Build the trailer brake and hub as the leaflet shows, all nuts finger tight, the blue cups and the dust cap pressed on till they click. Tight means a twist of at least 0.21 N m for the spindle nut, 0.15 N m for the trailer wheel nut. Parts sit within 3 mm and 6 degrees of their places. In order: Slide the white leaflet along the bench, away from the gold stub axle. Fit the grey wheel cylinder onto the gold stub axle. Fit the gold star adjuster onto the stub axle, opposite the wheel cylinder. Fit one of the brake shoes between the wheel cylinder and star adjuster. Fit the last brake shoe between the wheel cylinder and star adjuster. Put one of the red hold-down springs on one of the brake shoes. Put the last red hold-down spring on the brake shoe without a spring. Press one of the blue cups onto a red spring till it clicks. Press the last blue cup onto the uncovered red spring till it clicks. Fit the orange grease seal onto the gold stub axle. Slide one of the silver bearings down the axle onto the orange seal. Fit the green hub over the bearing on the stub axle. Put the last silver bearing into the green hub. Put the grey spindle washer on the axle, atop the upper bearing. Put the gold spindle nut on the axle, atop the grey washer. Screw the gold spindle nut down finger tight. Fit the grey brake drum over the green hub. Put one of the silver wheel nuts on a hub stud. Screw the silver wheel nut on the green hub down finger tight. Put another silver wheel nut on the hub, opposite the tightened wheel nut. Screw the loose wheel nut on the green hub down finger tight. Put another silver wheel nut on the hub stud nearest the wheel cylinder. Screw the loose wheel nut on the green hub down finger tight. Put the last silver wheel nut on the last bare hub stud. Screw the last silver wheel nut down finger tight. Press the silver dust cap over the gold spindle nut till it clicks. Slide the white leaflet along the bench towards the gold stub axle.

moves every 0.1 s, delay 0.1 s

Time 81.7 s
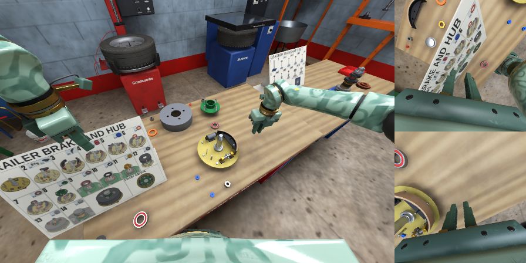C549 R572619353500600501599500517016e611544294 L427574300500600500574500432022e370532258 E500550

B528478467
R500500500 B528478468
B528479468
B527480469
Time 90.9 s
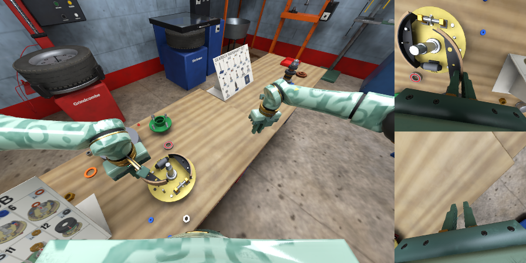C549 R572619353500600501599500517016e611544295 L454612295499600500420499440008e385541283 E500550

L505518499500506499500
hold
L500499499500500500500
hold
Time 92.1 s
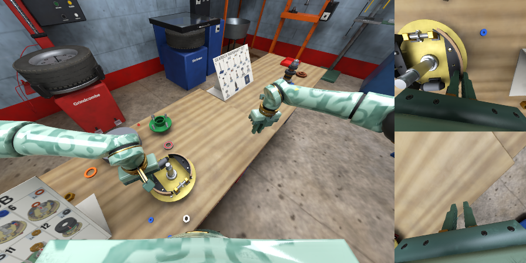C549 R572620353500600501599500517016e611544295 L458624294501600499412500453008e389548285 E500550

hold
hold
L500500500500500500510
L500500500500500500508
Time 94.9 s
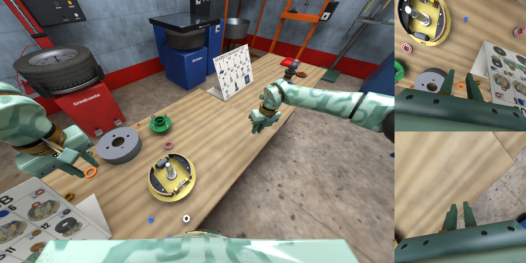C549 R572620353500600501599500517016e611544295 L424585288501600500439501421028e366533244 E500550

L454468492499483501500
L450480491499481501500
L446492490499480501500
L445505490499480502500e504514463
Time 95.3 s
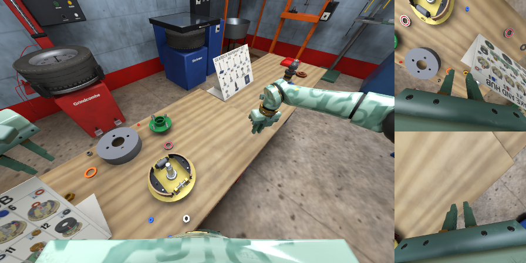C549 R572620353500600501599500517016e611544295 L405573285502600500461500408028e365537227 E500550

L446514490499481502500e505514467
L450524491500482501500e506511470
L453530491500482501500e507510474
L454534491500483502500e506509480
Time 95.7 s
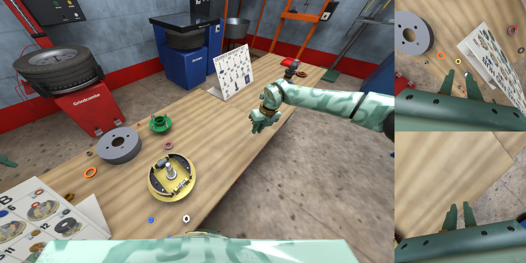C549 R572619353500600501599500517016e611544294 L384578281502600500487500401028e367542213 E500550

L454534492500483502500e506511485
L454534491500483501500
L454533491500483501500
L454535491500484502500
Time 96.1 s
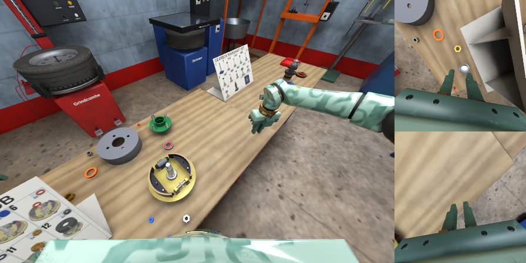C549 R572620353500600501598500517016e611544295 L365593278501600500512500401028e370547206 E500550

L455534492500484502500e502511499
L455534491500483501500e501512503
L454534491500483501500e499510509
L454533492500483502500e498509513
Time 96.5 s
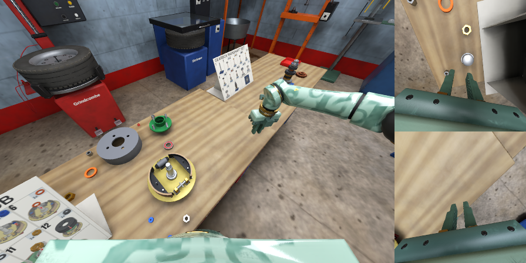C549 R572620353500600501598500517016e611544295 L346607274501600499535499406028e370550206 E500550

L455533492501484502500
L455534492501484501500
L457533492500484501500
L468525493500488502500
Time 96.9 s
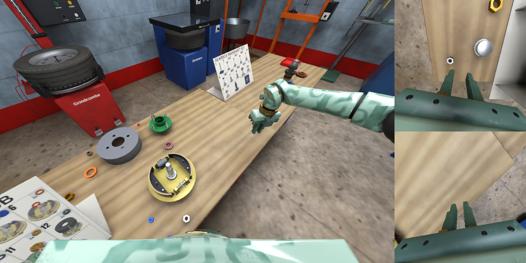C549 R572619353500600501599500517016e611544295 L327621271501600500557499418028e369552214 E500550

L480516495500494502500e496489517
L487513496501496501500e493472522
L489512498501497501500e494469528
L494508500500498501500e497483520
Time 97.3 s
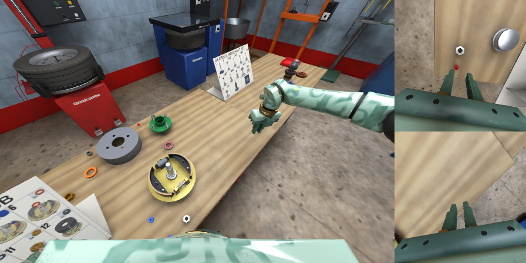C549 R572619353500600501599500517016e611544295 L317630269501600500566499425028e366547224 E500550

hold
L499500500
hold
hold
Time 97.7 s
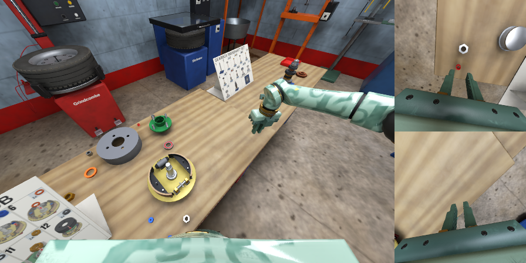C549 R572619353500600501599500517016e611544295 L316632269500600500568500427028e365542229 E500550

L498510502
L497521504
L497525504
L499522502
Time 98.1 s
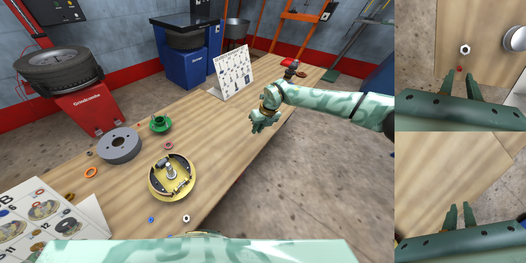C549 R572619353500600501599500517016e611544295 L315635269500600500568500427028e365541237 E500550

L500513500
hold
hold
L500499500501500500472
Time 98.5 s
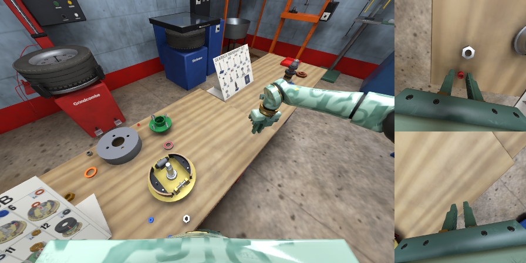C549 R572619353500600501599500517016e611544295 L315643270500600500568500427028e367545244 E500550

hold
hold
hold
hold
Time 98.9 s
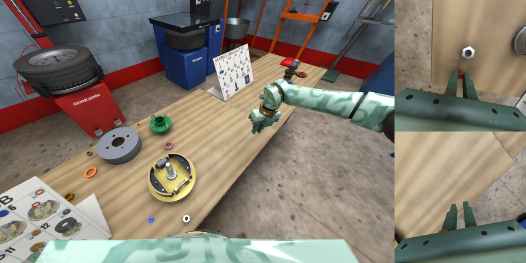C549 R572619353500600501599500517016e611544295 L315643270500600500568500427013e367545244 E500550

hold
L507485500
L514472502
Re500500500 L527468505500499499500e496491447
L537468508
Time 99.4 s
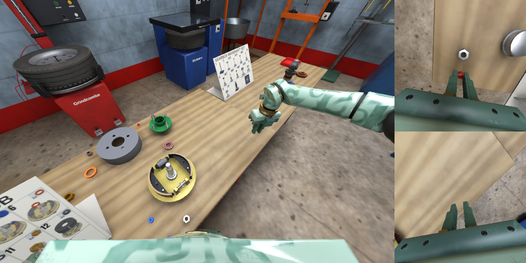C549 R572619353500600501599500517016e611544294 L317637270500600501568500426013e365541234 E500550

L542466511
L544466512500500501500
L545469511
L545469511500499499500
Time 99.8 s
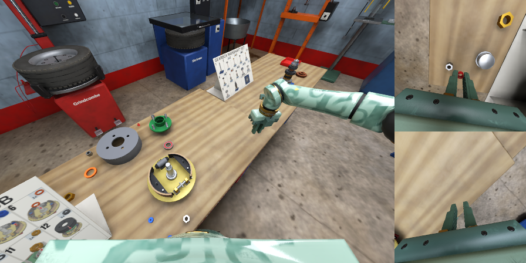C549 R572620353500600501599500517016e611544295 L336622275499600501568501427013e366539217 E500550

L545470511e502498489
L546470511e502499492
L546469510e501498496
L546469510e500498501
